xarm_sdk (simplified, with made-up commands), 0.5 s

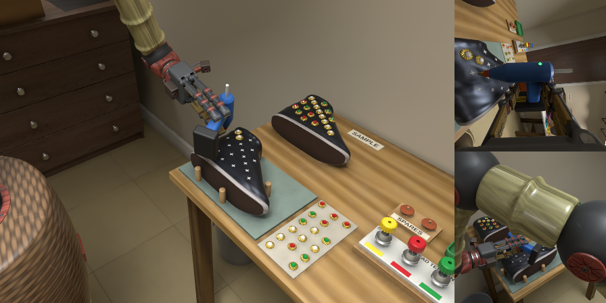R 568 91 183, 15 -96 -23, -11 -25 96, 46. Camera 226 -577 694, 38 68 -63, 88 -48 0
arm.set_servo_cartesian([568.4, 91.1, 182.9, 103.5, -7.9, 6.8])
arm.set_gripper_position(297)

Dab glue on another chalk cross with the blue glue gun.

arm.set_servo_cartesian([570.4, 82.7, 178.1, 103.4, -7.8, 6.8])
arm.set_gripper_position(233)
